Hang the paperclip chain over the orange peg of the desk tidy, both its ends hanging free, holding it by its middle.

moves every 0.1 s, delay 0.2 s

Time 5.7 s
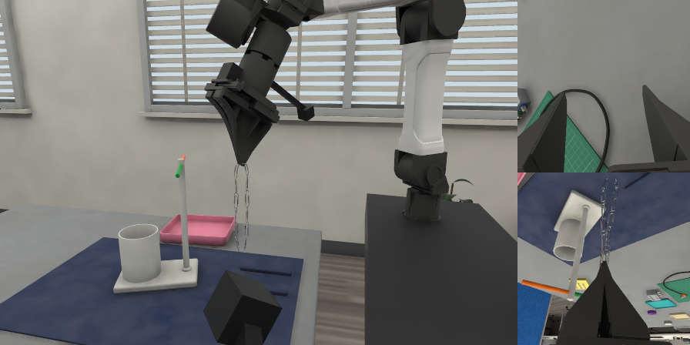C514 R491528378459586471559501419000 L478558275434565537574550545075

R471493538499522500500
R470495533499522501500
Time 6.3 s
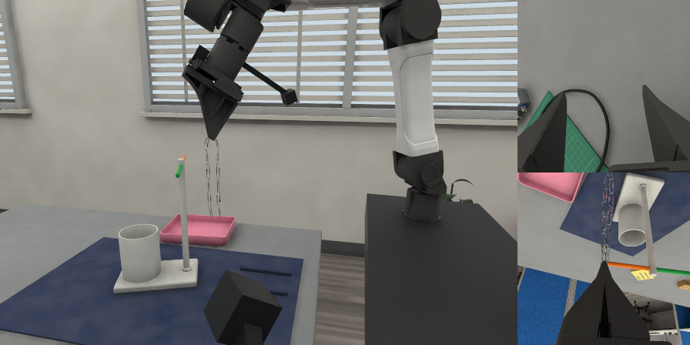C514 R477522394449585486527500404000 L478558275434565537574550545075

R476502498500508499500
R482502498500506500500
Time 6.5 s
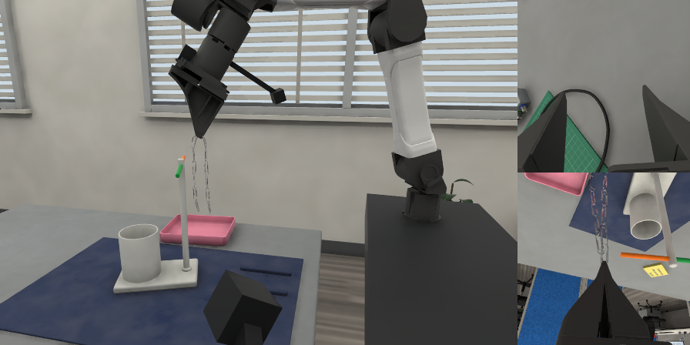C514 R472522395449585489521500402000 L478558275434565537574550545075

hold
hold
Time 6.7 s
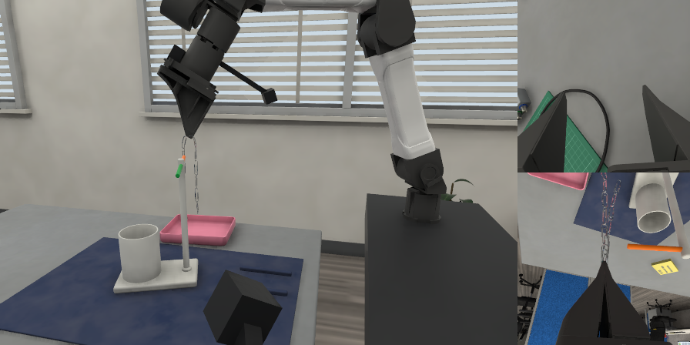C514 R468522395448585491516500401000 L478558275434565537574550545075

R498501497501501499500
hold
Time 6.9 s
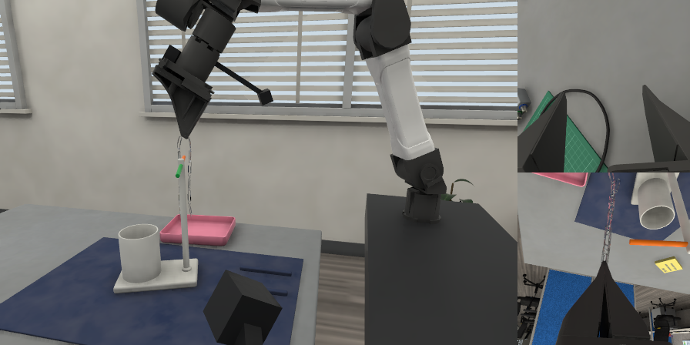C514 R467522395448585492515499401000 L478558275434565537574550545075

hold
hold
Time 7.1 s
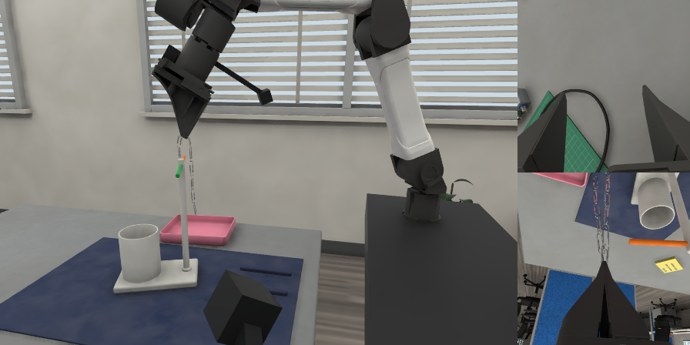C514 R466522395448585492514500401000 L478558275434565537574550545075

hold
hold
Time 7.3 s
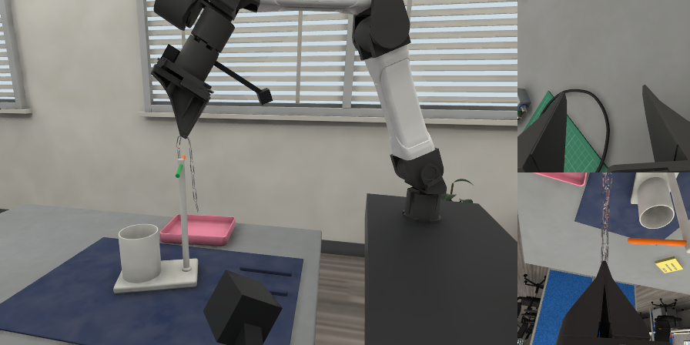C514 R466522394448585492514500401000 L478558275434565537574550545075

hold
hold
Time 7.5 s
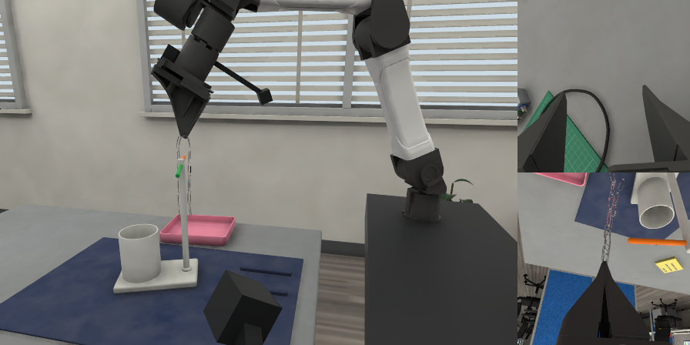C514 R466522394448585492514500401000 L478558275434565537574550545075

hold
R500500495500500500500
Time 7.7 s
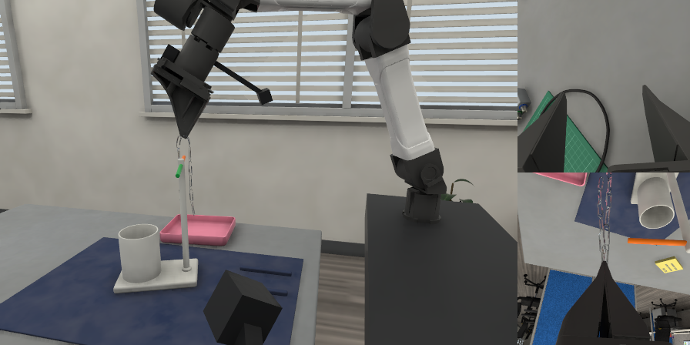C514 R466522394448585492514500401000 L478558275434565537574550545075

R501498490500500501500
R502497486500500502500
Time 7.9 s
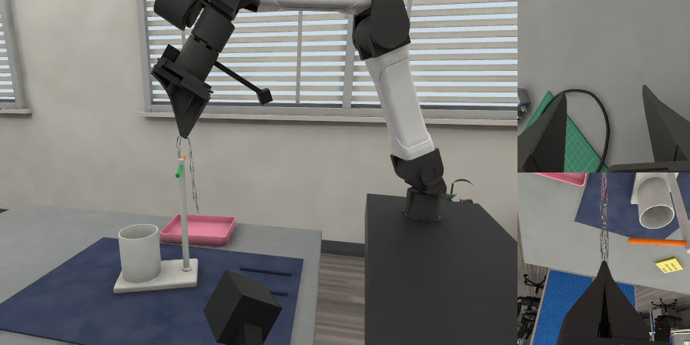C514 R466522394448585492514500401000 L478558275434565537574550545075

R503497484
R505498482500501502500
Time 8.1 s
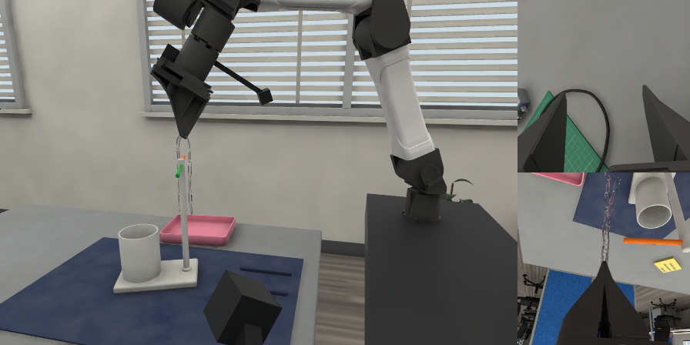C514 R466521393448585492515500401000 L478558275434565537574550545075

R505498481
R504498481
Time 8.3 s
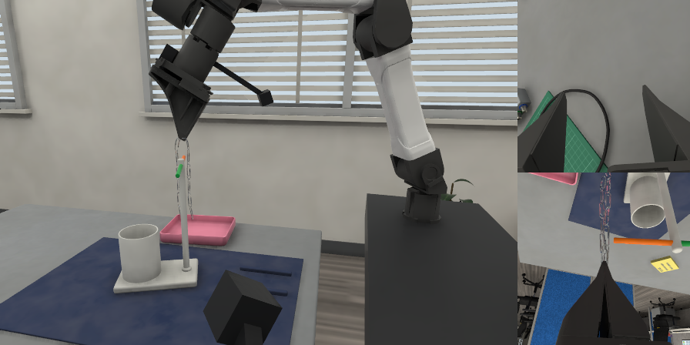C514 R467522390448585492515500401000 L478558275434565537574550545075

R502498482
R502500485
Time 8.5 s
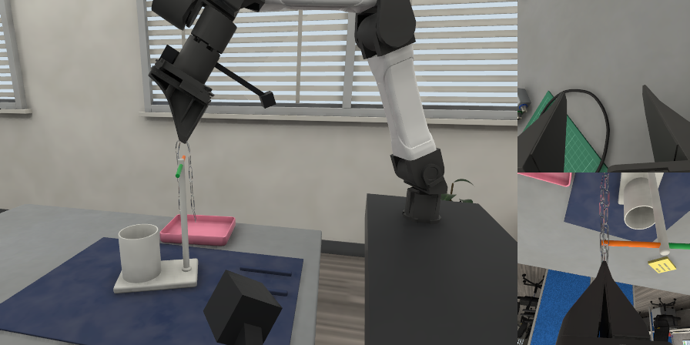C514 R468523387447585492514500401000 L478558275434565537574550545075

R502501488
R502503491
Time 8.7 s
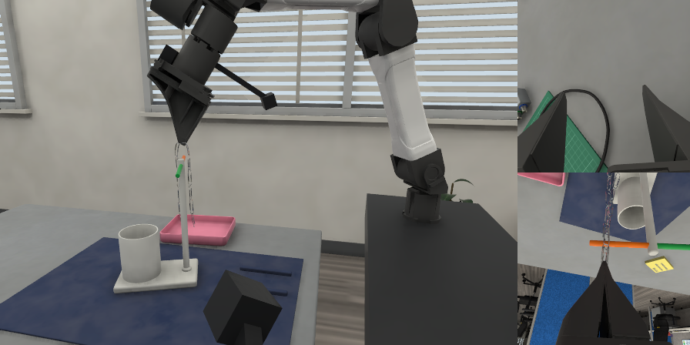C514 R468523384447584492514500401000 L478558275434565537574550545075

R501503493
R500501495
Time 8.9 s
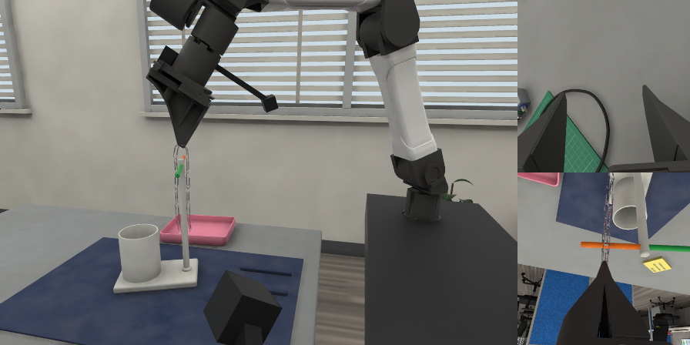C514 R468524382447584492514500401000 L478558275434565537574550545075

R500499497500500502500
hold
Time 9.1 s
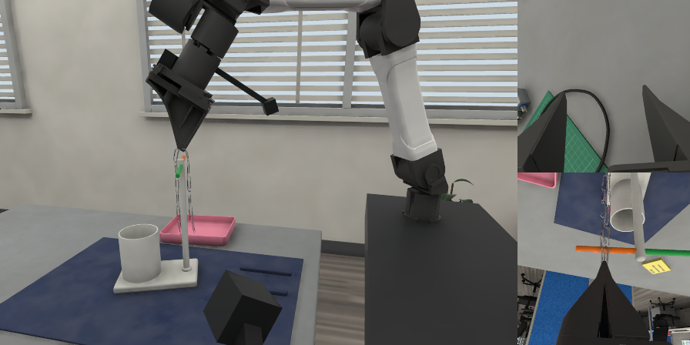C514 R468525381447585492514500401000 L478558275434565537574550545075

hold
hold
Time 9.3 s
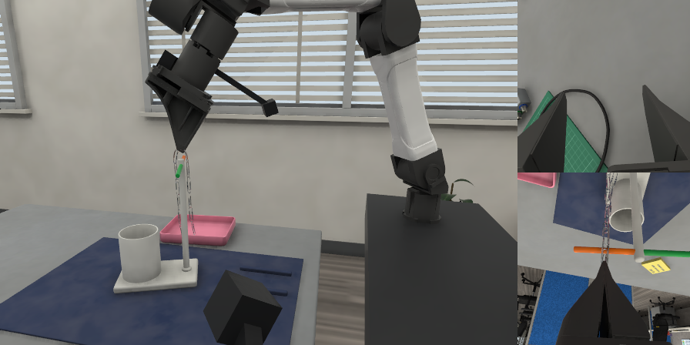C514 R468525381447584492514500401000 L478558275434565537574550545075

hold
hold
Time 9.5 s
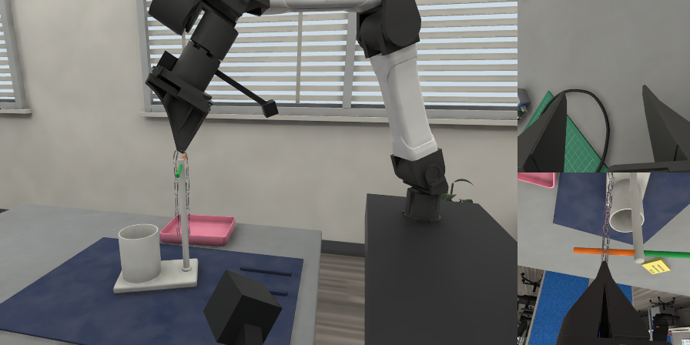C514 R468525381447584492514500401000 L478558275434565537574550545075

R501498499
R501499499500500502520
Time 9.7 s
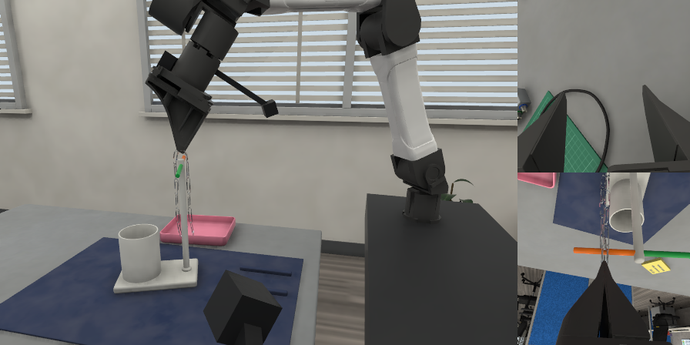C514 R468526381447584492514500401000 L478558275434565537574550545075

R500499499
hold
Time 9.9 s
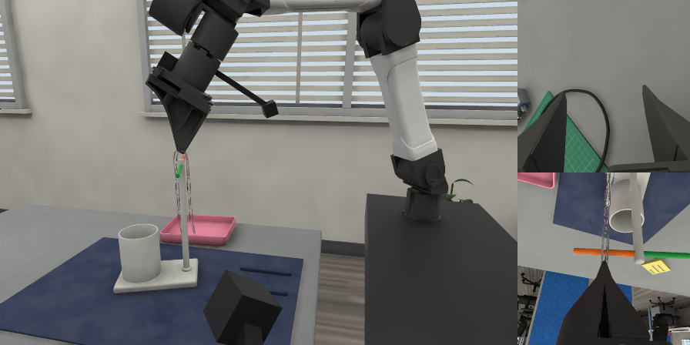C514 R468526381447584492514500401000 L478558275434565537574550545075

hold
R502495499
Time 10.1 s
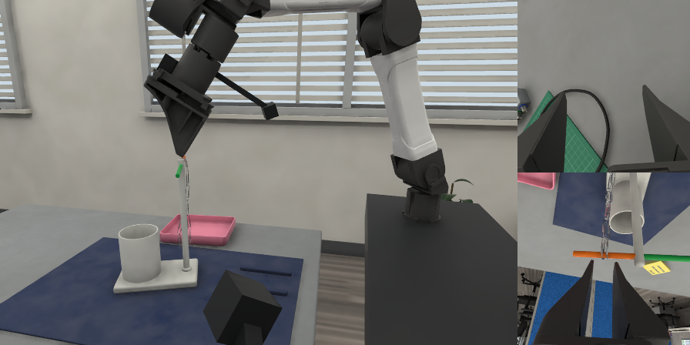C514 R468526381447584492514500401020 L478558275434565537574550545075

R504487500
R506478501500500501500
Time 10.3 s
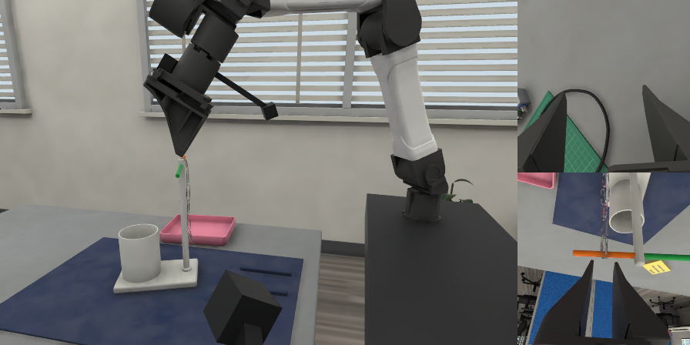C514 R468526381447584492514500401020 L478558275434565537574550545075

R511469502
R516463503500500501515
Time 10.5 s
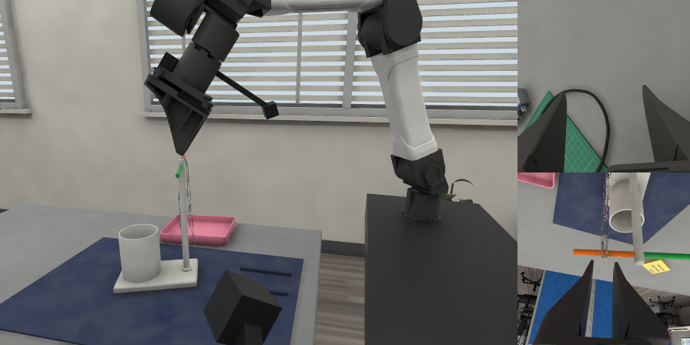C514 R468526381447584492514500401020 L478558275434565537574550545075

R527467504
R537474505501500501526
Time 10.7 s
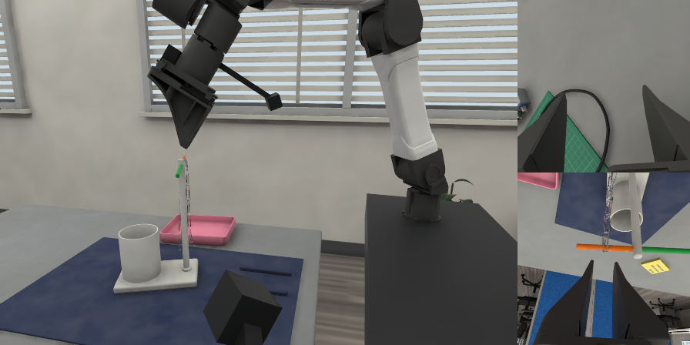C514 R470522382448585492514500401020 L478558275434565537574550545075

R541479507
R541485507501500499504
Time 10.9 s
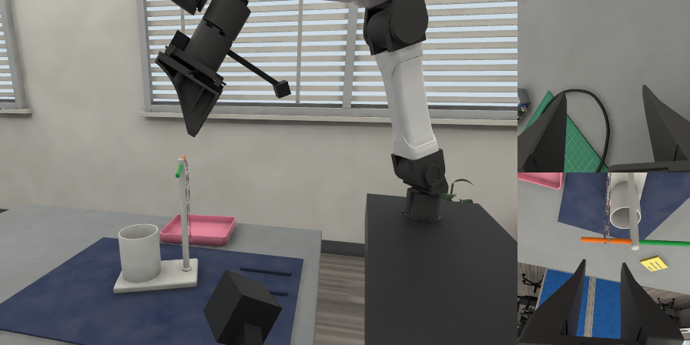C514 R474517382448585492514500401044 L478558275434565537574550545075

R535490506
R527494504
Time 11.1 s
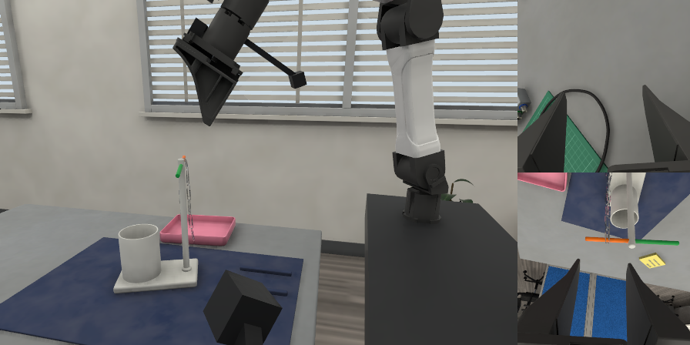C514 R481513383446584492514500401050 L478558275434565537574550545075

R518497503
hold
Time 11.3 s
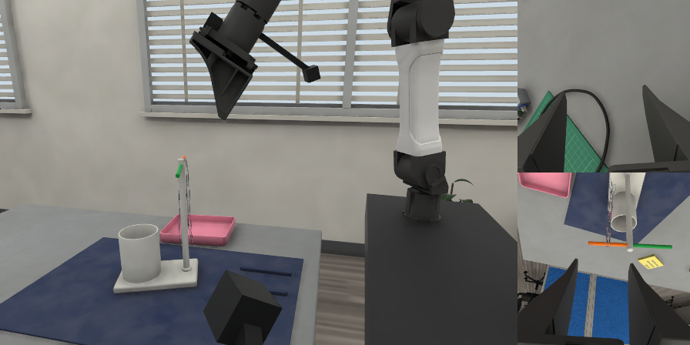C514 R486512384447585492514500401050 L478558275434565537574550545075

hold
hold
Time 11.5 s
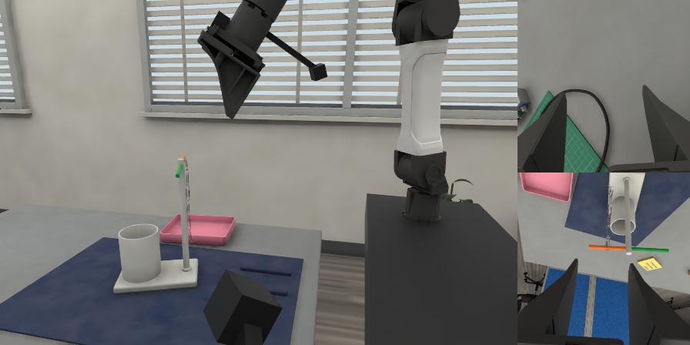C514 R488511385448585492515500401050 L478558275434565537574550545075

hold
hold
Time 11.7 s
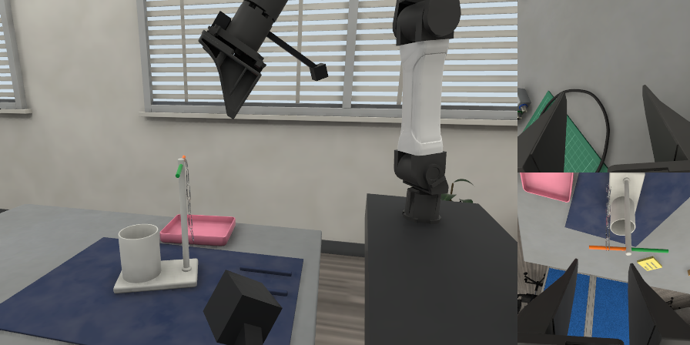C514 R488511385448585492515500401050 L478558275434565537574550545075

hold
hold
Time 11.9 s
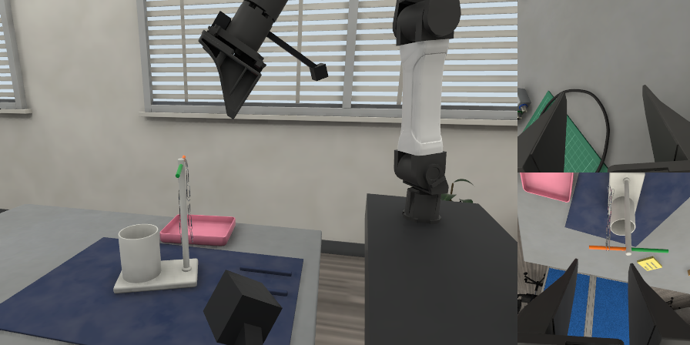C514 R488511385448585492515500401050 L478558275434565537574550545075

hold
hold
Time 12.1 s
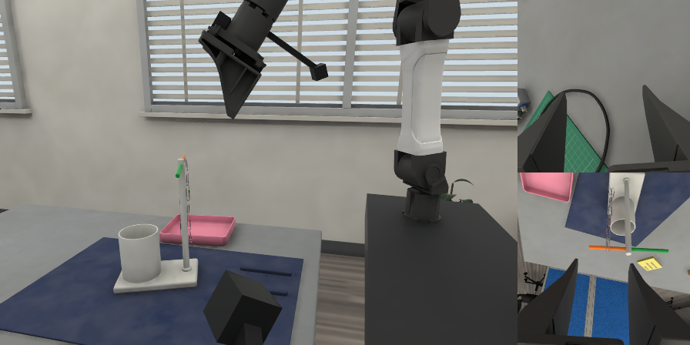C514 R488511385448585492515500401050 L478558275434565537574550545075

hold
hold
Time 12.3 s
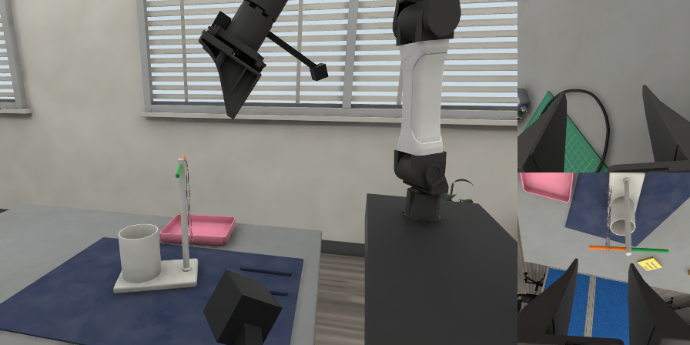C514 R488511385448585492515500401050 L478558275434565537574550545075

hold
hold
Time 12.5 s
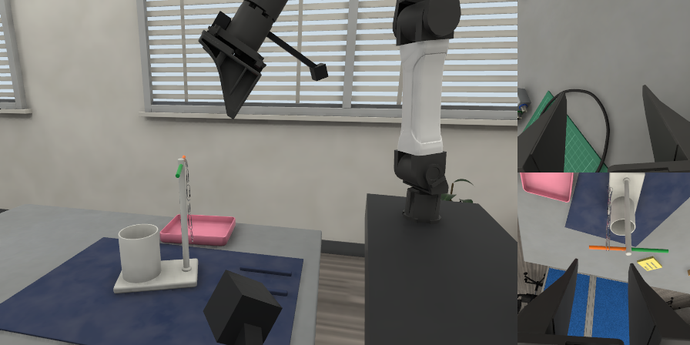C514 R488511385448585492515500401050 L478558275434565537574550545075

hold
hold
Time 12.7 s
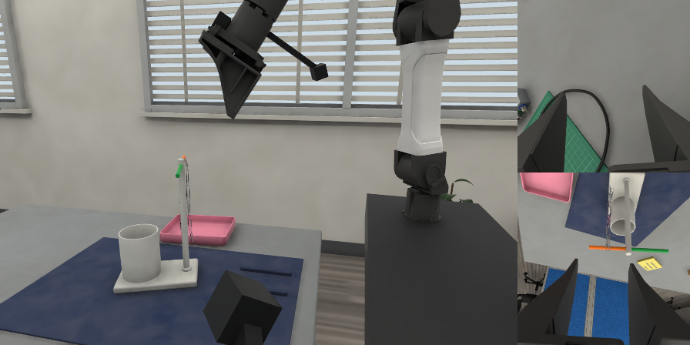C514 R488511385448585492515500401050 L478558275434565537574550545075

hold
hold
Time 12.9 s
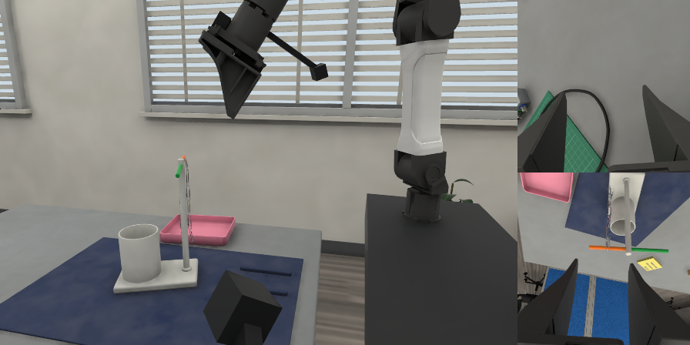C514 R488511385448585492515500401050 L478558275434565537574550545075

hold
hold
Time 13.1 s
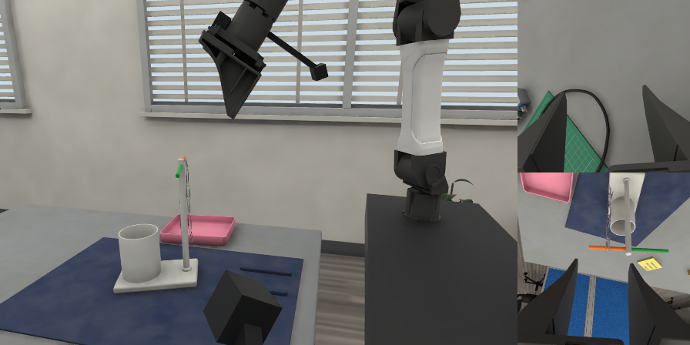C514 R488511385448585492515500401050 L478558275434565537574550545075

hold
hold
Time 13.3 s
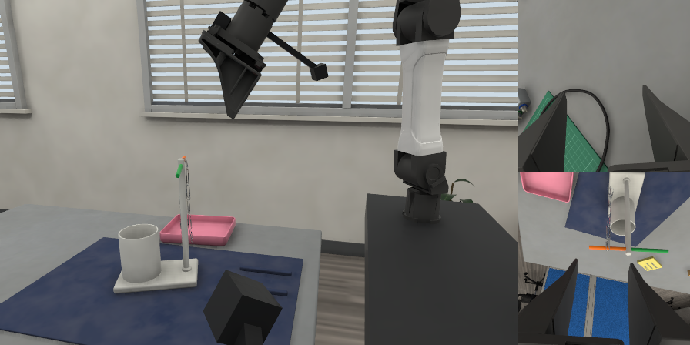C514 R488511385448585492515500401050 L478558275434565537574550545075

done
